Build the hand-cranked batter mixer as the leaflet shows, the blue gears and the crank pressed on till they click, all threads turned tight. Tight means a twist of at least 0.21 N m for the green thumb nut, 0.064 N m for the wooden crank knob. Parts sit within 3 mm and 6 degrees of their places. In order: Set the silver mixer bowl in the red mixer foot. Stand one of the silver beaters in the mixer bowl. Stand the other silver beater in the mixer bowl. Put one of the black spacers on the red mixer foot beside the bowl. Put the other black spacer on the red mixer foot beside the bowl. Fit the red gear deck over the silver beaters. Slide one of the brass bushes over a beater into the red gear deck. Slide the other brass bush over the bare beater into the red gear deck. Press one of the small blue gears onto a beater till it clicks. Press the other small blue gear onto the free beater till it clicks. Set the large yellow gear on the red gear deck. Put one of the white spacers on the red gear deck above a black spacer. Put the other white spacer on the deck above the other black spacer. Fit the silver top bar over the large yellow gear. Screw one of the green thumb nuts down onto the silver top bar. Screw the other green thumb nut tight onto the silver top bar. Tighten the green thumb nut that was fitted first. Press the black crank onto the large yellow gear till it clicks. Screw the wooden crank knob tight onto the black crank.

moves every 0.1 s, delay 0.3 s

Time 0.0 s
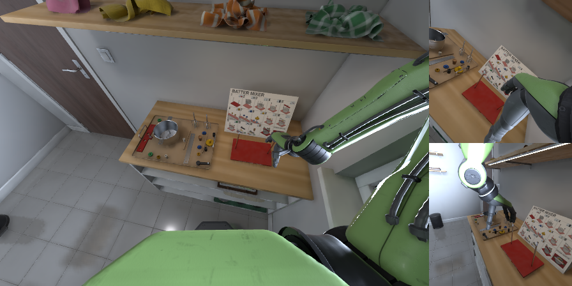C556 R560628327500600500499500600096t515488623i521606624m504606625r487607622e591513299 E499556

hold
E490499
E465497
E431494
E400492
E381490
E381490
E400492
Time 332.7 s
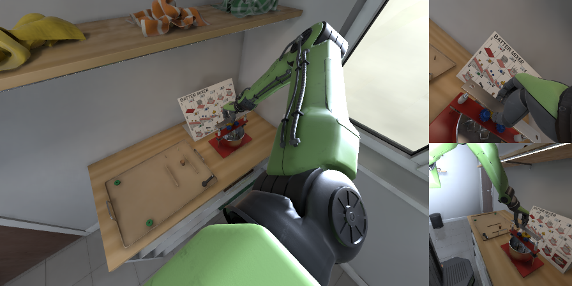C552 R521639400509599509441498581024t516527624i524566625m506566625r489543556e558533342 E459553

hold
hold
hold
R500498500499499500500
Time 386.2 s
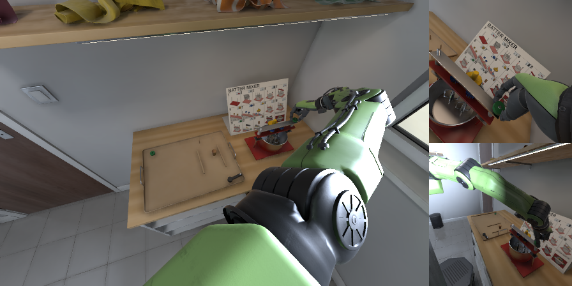C552 R611635396499600500451499587002t500535624i529559625m507545570r490542561e592558321 E459553

Rt513512496i493488495
Rt513514495i494487495
Rt512515495
Ri498486496
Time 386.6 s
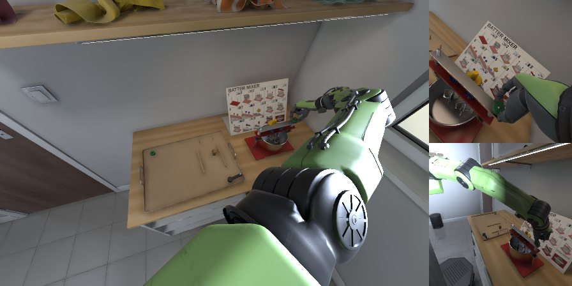C552 R611635396499600500451499587008t505531625i524563625m507545570r490542561e592558320 E459553

Rt503500500i497501500
Rt501497500i498504500
Rt500495499i499505499
Rt497497499i503503499
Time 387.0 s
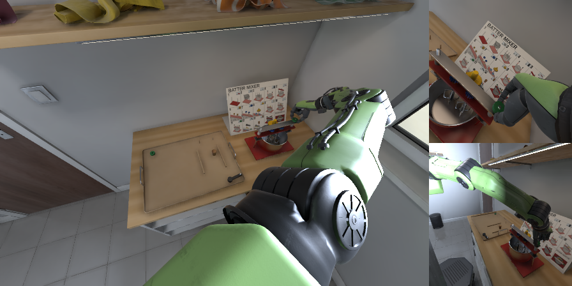C553 R611635396499600500451499587012t513528624i517565625m507545570r490542561e592558320 E459553

Rt491500500i509500500
Rt486505500i514495500
Rt486508500i514492500
Rt492509500i507491500
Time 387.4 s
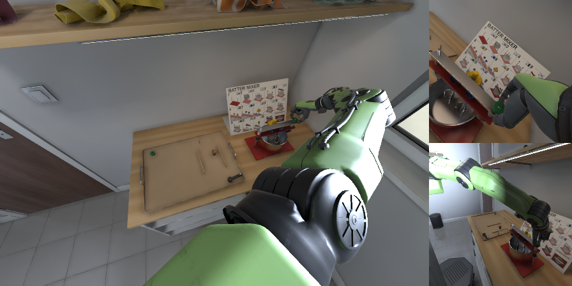C552 R611635396498600500451499587018t513524624i516570625m507545570r490542561e592558321 E459553

Rt502511500i499490499
Rt510514499i493486497
Rt512514498i492486495
Rt513508499i494490496
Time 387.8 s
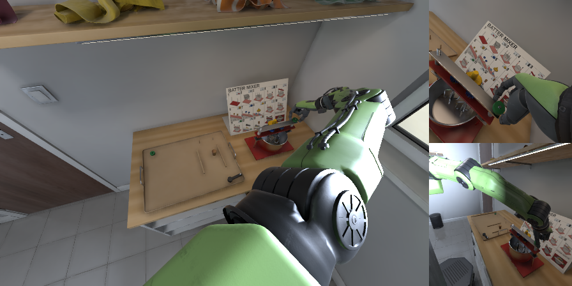C552 R611635396499600500451500587008t497531624i532563625m507545570r490542561e592558321 E459553

Rt513508499i494490496
Rt514509498i494490495
Rt513510497i493489495
Rt514511496i493489495
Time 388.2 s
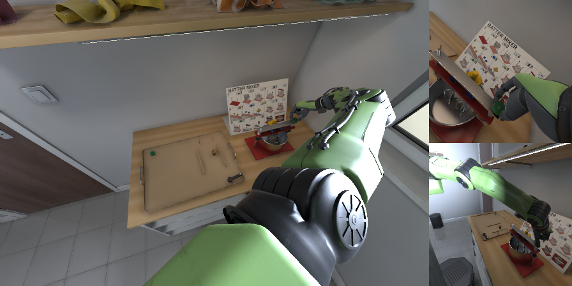C552 R611635396499600500451500587002t500535624i528559625m507545570r490542561e592558321 E459553

Rt514513496i494488495
Rt513514495i495487495
Ri496486495
Rt509516495
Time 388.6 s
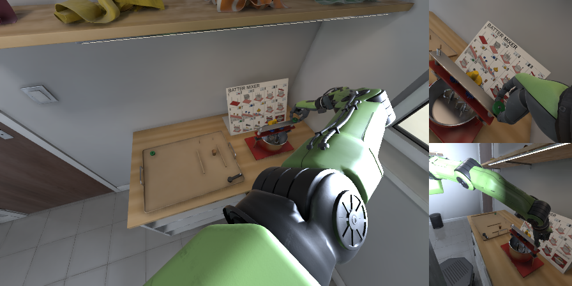C552 R611635396499600500451499587008t505530624i523563625m507545570r490542561e592558320 E459553

Rt502498500i498502500
Rt501496499i500505500
Rt499496499i502504500
Rt493498500i506502500
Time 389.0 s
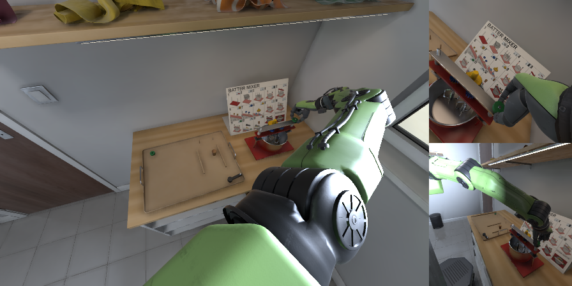C553 R611635396498600500451499587012t513528624i515565625m507545570r490542561e592558320 E459553

Rt487503500i512497500
Rt485507500i514493500
Rt489509500i510492500
Rt498510500i502491499
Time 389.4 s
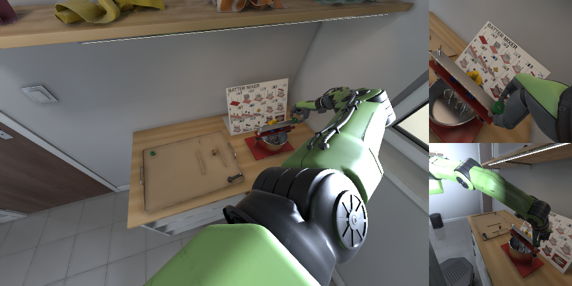C552 R611635396498600500451499587018t512524624i517570625m507545570r490542561e592558321 E459553

Rt507513499i495488497
Rt512515498i492485495
Rt514509500i494489497
Rt513509499
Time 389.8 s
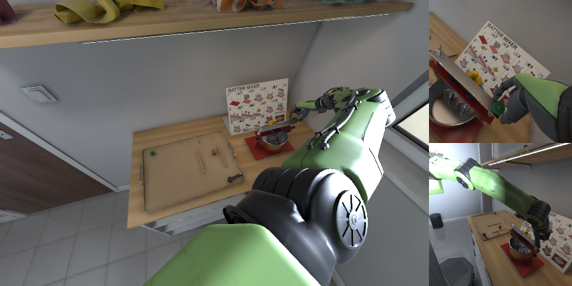C552 R611635396499600500451500587006t497532624i531561625m507545570r490542561e592558321 E459553

Rt513509498i494489496
Rt513510497i493489495
Rt514511497i493489495
Rt514512496i493488495
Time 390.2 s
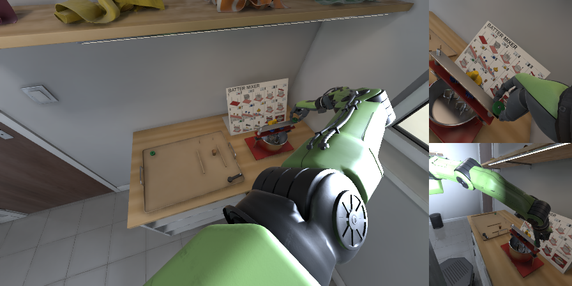C552 R611635396499600500451499587004t501534625i528560625m507545570r490542561e592558321 E459553

Rt514514496i494487495
Rt513515495i495486495
Rt511516495
Rt504500499i497501499
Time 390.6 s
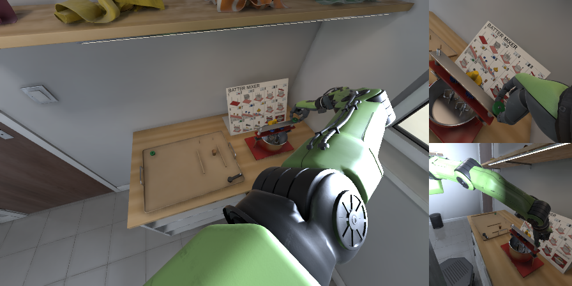C552 R611635396499600500451499587009t505530624i523564625m507545570r490542561e592558320 E459553

Rt503497500i499504500
Rt502496500i500504500
Rt497498500i504502500
Rt490501500i510499500
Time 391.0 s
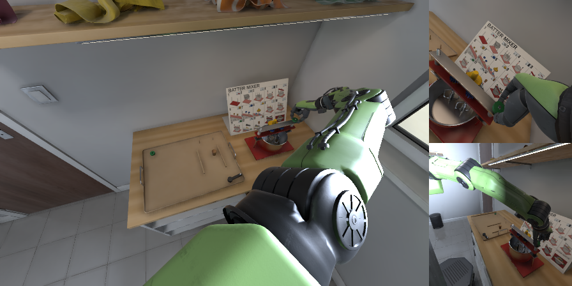C553 R611635396499600500451499587014t512527624i516566625m507545570r490542561e592558320 E459553

Rt485506500i514495500
Rt486508500i513492500
Rt494509499i506491499
Rt504512499i498489498
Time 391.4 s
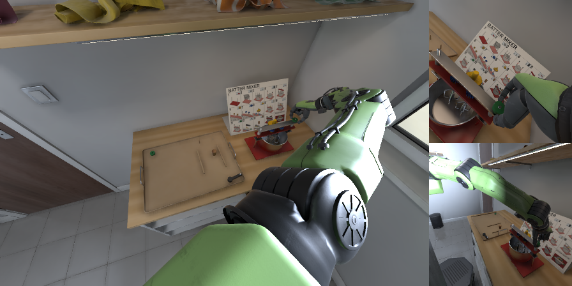C552 R611635396499600500451499587018t510524624i520570625m507545570r490542561e592558321 E459553

Rt511515498i492486496
Rt514510500
Rt513509499
Rt513509499i494489496
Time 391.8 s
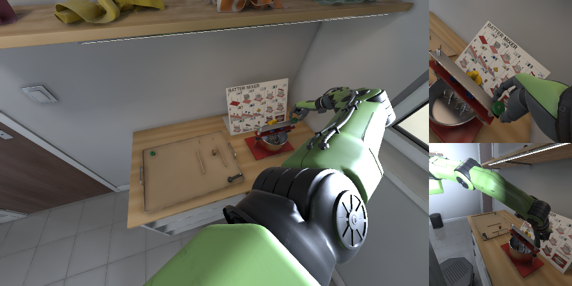C552 R611635396499600500451500587004t498534624i531560625m507545570r490542561e592558321 E459553

Rt513510497i493489495
Rt514511497i493489495
Rt514512496i493488495
Rt514513496i494487495
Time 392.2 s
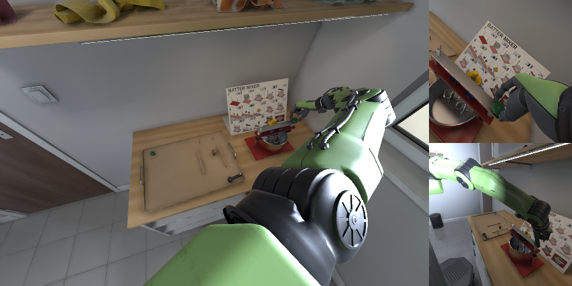C552 R611635396499600500451500587005t501533625i528561625m507545570r490542561e592558321 E459553

R500500499t513515495i494486495
Rt512516495
Rt506500500i496500500
Rt503498500i499502500
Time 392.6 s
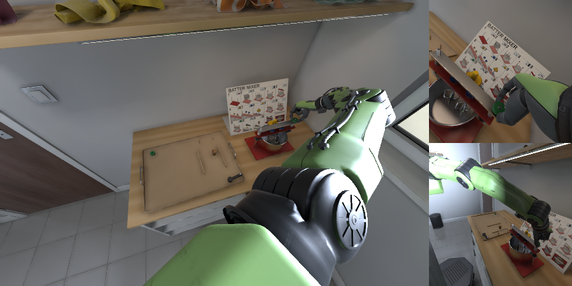C552 R611635396499600500451499587011t507529624i521565625m507545570r490542561e592558320 E459553

Rt500496500i499504500
Rt498497499i502502499
Rt492499499i507500499
Rt486504500i513496500
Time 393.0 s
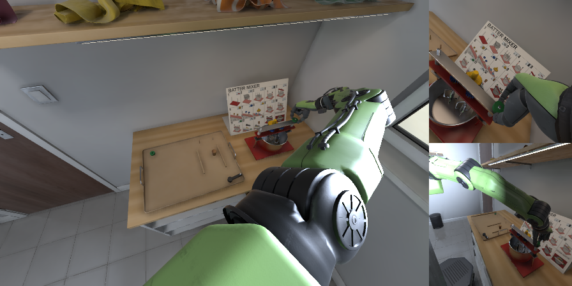C552 R611635396499600500451499587015t514526625i515568626m507545570r490542561e592558320 E459553

Rt485508500i514493500
Rt491509500i509492500
Rt501511500i501490499
Rt509513499i494487497
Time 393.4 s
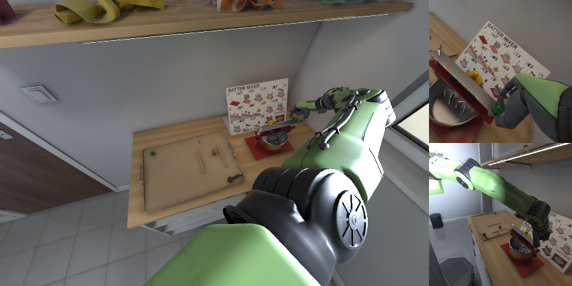C552 R611635396498600500451499587017t506525624i522569625m507545570r490542561e592558320 E459553

Rt512514498i492485495
Rt513509499i493489496
hold
Rt513509498i494489496
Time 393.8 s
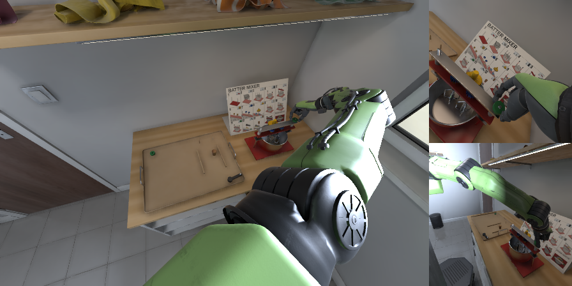C552 R611635396499600500451500587002t499535624i530559625m507545570r490542561e592558320 E459553

Rt513511497i494489495
Rt513512496i493489495
Rt513513496i493488495
Rt512514495
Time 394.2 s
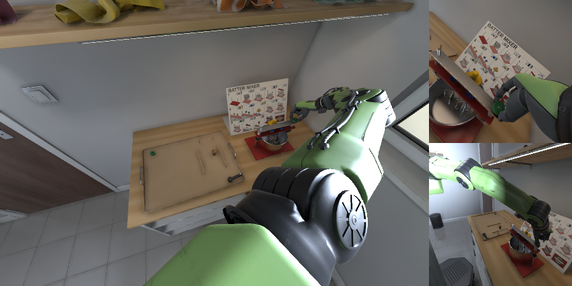C552 R611635396499600500451499587005t502532625i527561625m507545570r490542561e592558320 E459553

Rt511515495i496486495
hold
Rt502499500i497502500
Rt500496500i500504500
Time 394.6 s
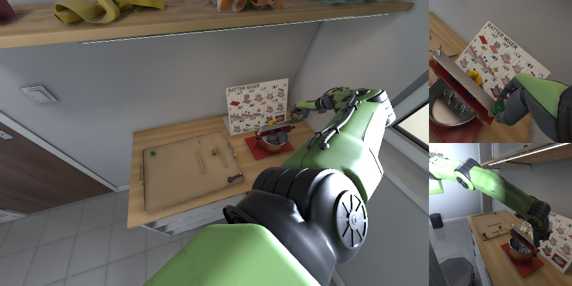C552 R611635396499600500451499587011t510529625i519565625m507545570r490542561e592558320 E459553

Rt499495500i501504500
Rt494497500i505502500
Rt488501500i511498500
Rt485506500i515494500
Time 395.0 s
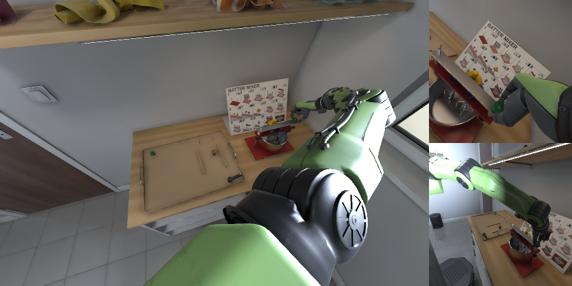C552 R611635396498600500451499587015t514527624i515568625m507545570r490542561e592558320 E459553

Rt487508500i512492500
Rt496510499i504491499
Rt506513499i496488498
Rt512515498i492485496
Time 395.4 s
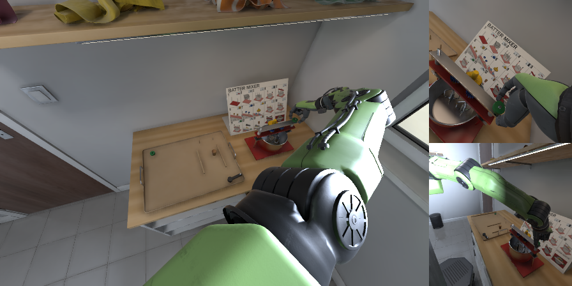C552 R611635396499600500451500587015t503526625i526567625m507545570r490542561e592558320 E459553

Rt513509499i493489496
Rt513508499
Ri494490496
Rt513510498i494489496
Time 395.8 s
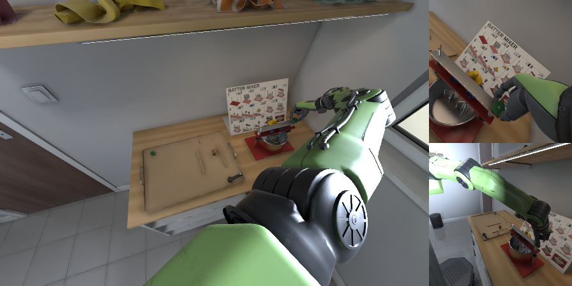C552 R611635396499600500451500587001t500535624i529559625m507545570r490542561e592558320 E459553

Rt513511497i493489495
Rt514512496i493488495
Rt514513495i494488494
Rt513514495i495486495
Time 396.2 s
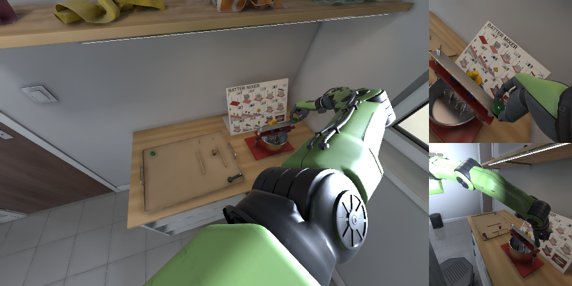C552 R611635396499600500451499587005t503533624i527561626m507545570r490542561e592558320 E459553

hold
Rt504499500i496501500
Rt501497500i498503500
Rt501496500i499504500
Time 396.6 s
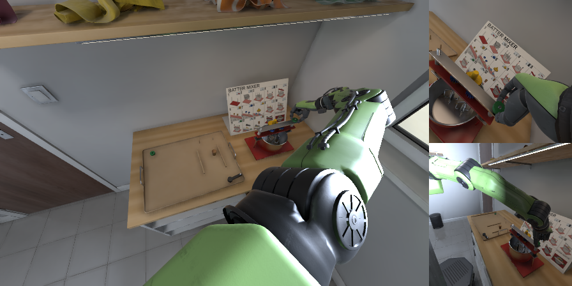C553 R611635396499600500451499587011t510529624i519565625m507545570r490542561e592558320 E459553

Rt498497500i503503500
R500500500t491500500i509500500
Rt486504500i514495500
Rt485508499i513492499
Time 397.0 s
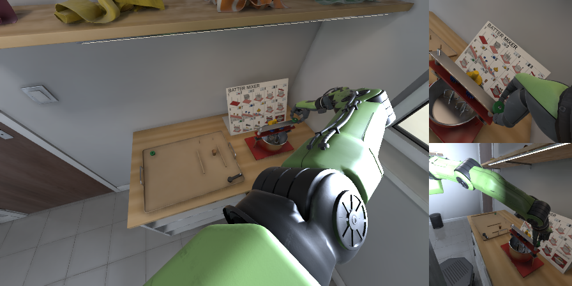C552 R611635396498600500451499587016t513526624i515569625m507545570r490542561e592558320 E459553

Rt492509499i507491499
Rt502511499i499490498
Rt510514499i494487497
Rt512514499i492486496
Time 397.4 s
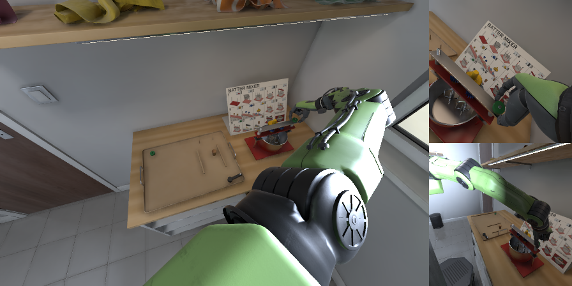C552 R611635396499600500451499587013t500528624i529566625m507545570r490542561e592558320 E459553

Rt513509500i494489497
Rt513509499i494489496
Rt513509498i493489495
Rt514510497
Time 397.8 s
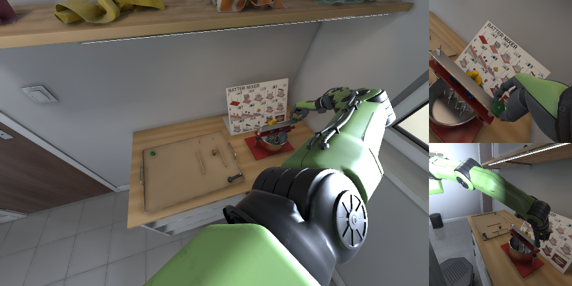C552 R611635396499600500451499587002t500535624i529560625m507545570r490542561e592558320 E459553

Rt514511496i493488494
Rt514513496i494488495
Rt513514495i494487495
Rt512515495
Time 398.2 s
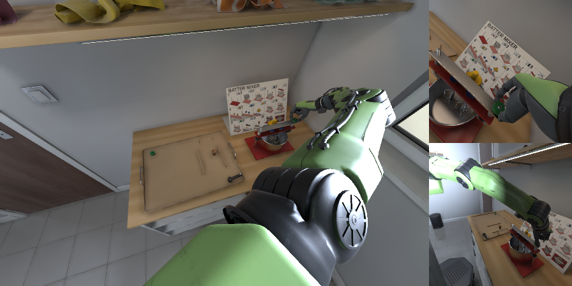C552 R611635396499600500451499587007t503532624i525562625m507545570r490542561e592558320 E459553

Ri498485495
Rt503498500i498502500
Rt502496500i499504500
Rt500496500i501504500
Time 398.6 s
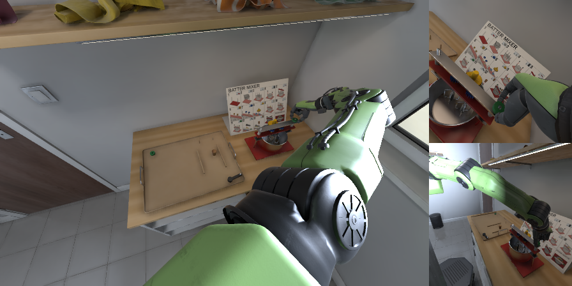C552 R611635396499600500451499587012t511528624i517566625m507545570r490542561e592558320 E459553

Rt494499500i506501500
Rt487503500i512497500
Rt484507500i514493500
Rt489509500i511492500
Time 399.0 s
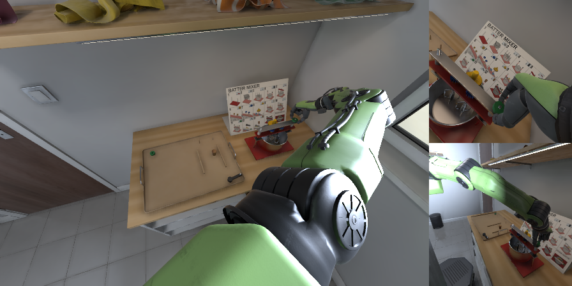C552 R611635396499600500451499587018t514525624i515570625m507545570r490542561e592558320 E459553

Rt498510500i502491499
Rt508513499i495487497
Rt512515498i492485495
Rt513509499i493488496
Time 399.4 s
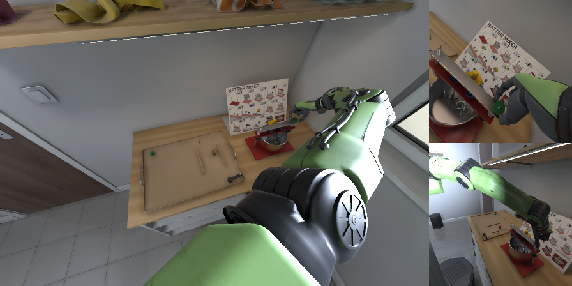C552 R611635396499600500451499587010t498529625i531564625m507545570r490542561e592558320 E459553

Rt513509499
Rt513509498i493489496
Rt514510497i493489495
Rt514511497i493489495
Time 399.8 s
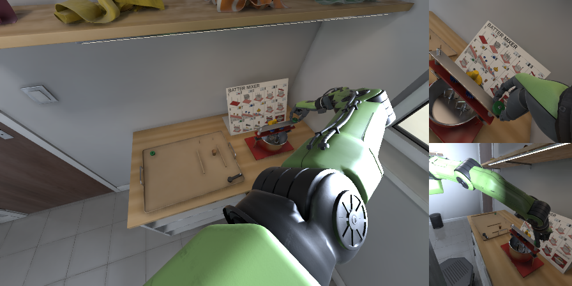C552 R611635396499600500451500587003t500535624i529560625m507545570r490542561e592558320 E459553

Rt514513496i493488495
Rt513514495
Rt513515495i496486495
Ri498485495
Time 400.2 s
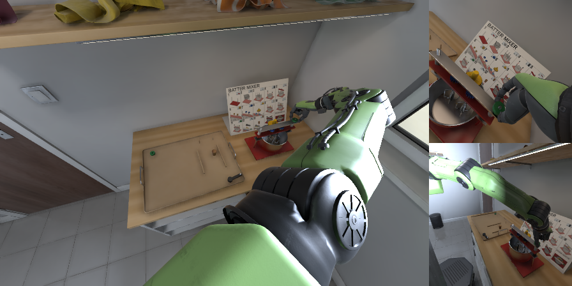C552 R611635396499600500451499587009t504530624i524563625m507545570r490542561e592558320 E459553

Rt504500500i496501500
Rt502497500i498503500
Rt500496499i500504499
Rt496498499i504502499
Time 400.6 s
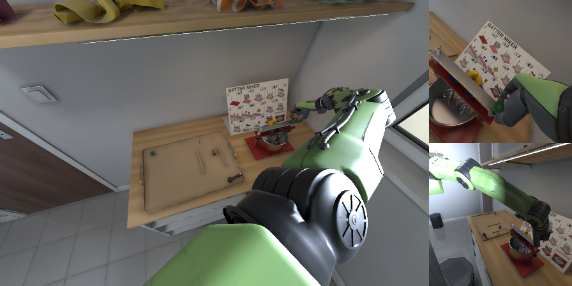C553 R611635396499600500451499587013t512527625i517566625m507545570r490542561e592558320 E459553

Rt490501500i510498500
Rt485506500i514494500
R499500500t486508500i513492500
Rt494509500i506492500
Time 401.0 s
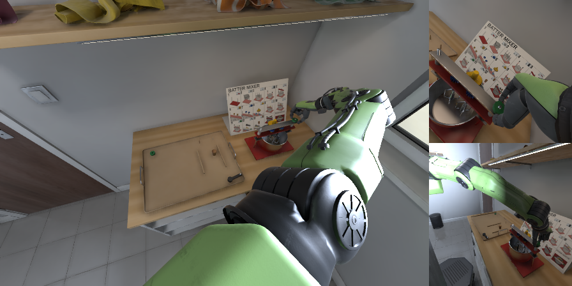C552 R611635396499600500451499587018t513524624i516570625m507545570r490542561e592558320 E459553

Rt504512499i498489498
Rt511515498i492486496
Rt514510499
hold
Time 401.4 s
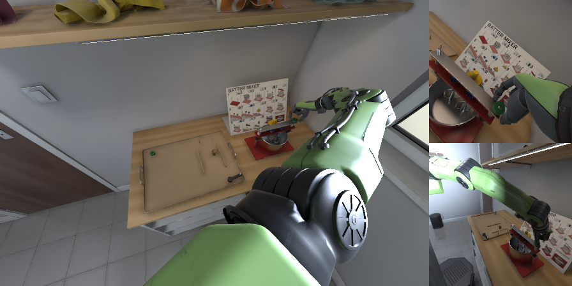C552 R611635396499600500451499587008t497531624i532563625m507545570r490542561e592558320 E459553

Rt513509499
Rt512510498i494489496
Rt512511498
Rt513512497i494489495
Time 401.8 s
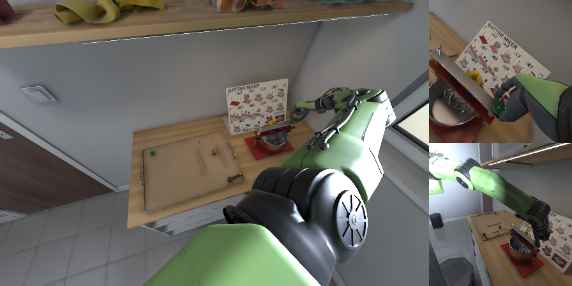C552 R611635396499600500451499587004t501533624i528560625m507545570r490542561e592558320 E459553

Ri494489495
R500500499t512513496
Rt511514496
Rt501500499i499501500
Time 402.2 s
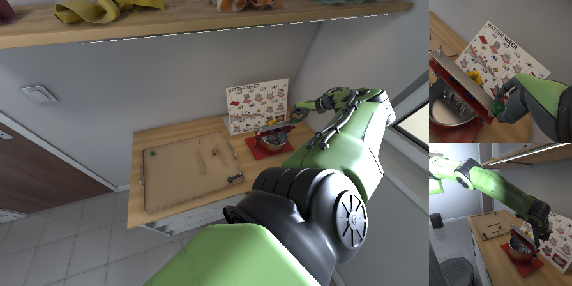C552 R611635396499600500451499587008t504531625i525562625m507545570r490542561e592558320 E459553

Rt499498500i500502500
Rt498496500i501504500
Rt497497500i502503500
Rt494500500i505500500
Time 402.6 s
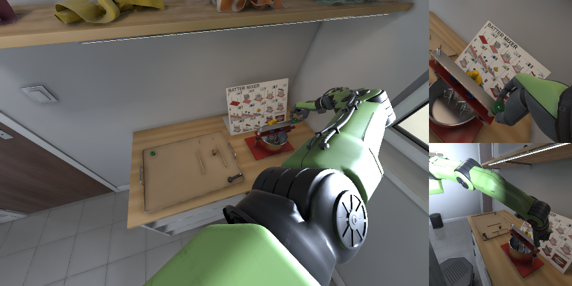C553 R611635396499600500451499587011t509529624i521565625m507545570r490542561e592558320 E459553

Rt491504500i508496500
Rt491507500i509494500
Rt495507499i506493499
Rt502509499i499491498
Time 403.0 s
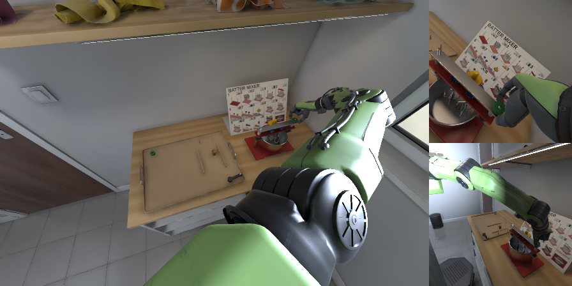C552 R611635396499600500451499587016t505525624i523569625m507545570r490542561e592558320 E459553

Rt510513499i494487497
Rt513514498i492486496
Rt514509500i494489497
Ri494490496
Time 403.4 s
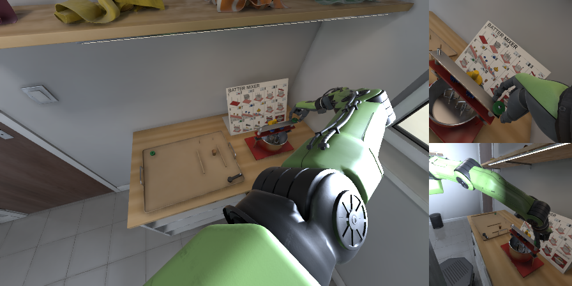C552 R611635396499600500451499587004t497534624i531560625m507545570r490542561e592558320 E459553

hold
hold
Ri495489496
hold
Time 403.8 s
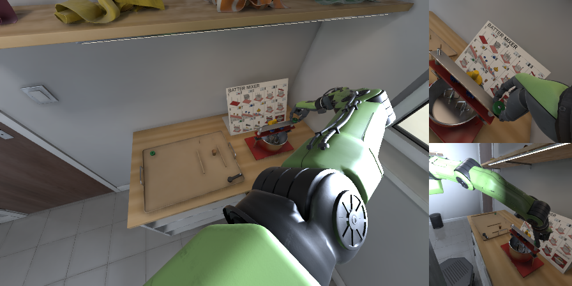C552 R611635396499600500451499587004t501533625i529560625m507545570r490542561e592558321 E459553

Rt511511498
hold
hold
Rt507513498
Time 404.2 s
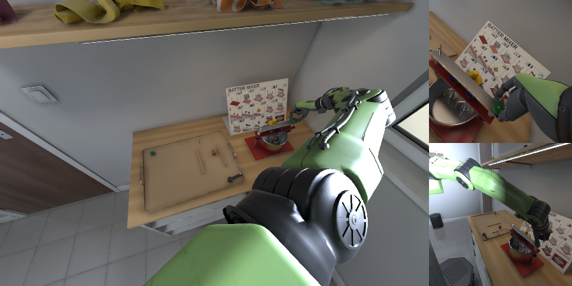C552 R611635396499600500451499587005t502532625i528561625m507545570r490542561e592558321 E459553

Rt500506499i499496498
Rt495500499i503502499
Rt496498500i503503500
Rt501495499i498505500
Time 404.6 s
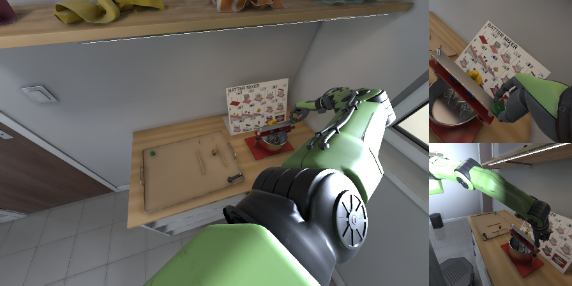C552 R611635396499600500451499587006t502532625i528561625m507545570r490542561e592558320 E459553

Rt509493500i491507500
Rt514493500i487506500
Rt499500500i501500500
Rt501500500i500500501m500499502r500500501
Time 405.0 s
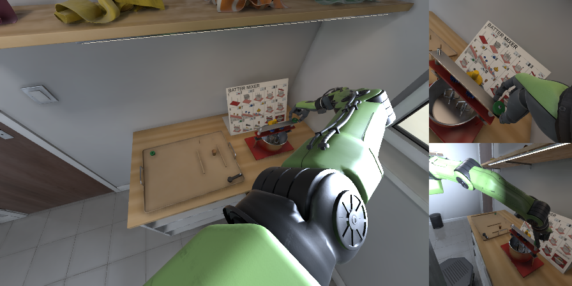C552 R611635396499600500451499587010t500530624i528565625m507545570r490542561e592558320 E459553

Rt507498500i496501500m499499504r500499504
Rm499499504r500499504
Rt507495500i495503500r500499503
Rt502497500i497503500
